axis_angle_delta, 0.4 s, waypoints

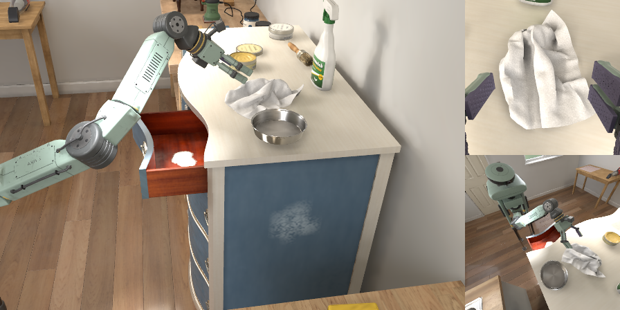R 951 197 1229, 77 20 -60, 26 -97 0, 99. Camera 719 -1046 1780, 15 82 -56, 99 -16 2

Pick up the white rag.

position: 7.9 2.6 -6.1; rotation: 0.57 -0.55 0.61 0.7
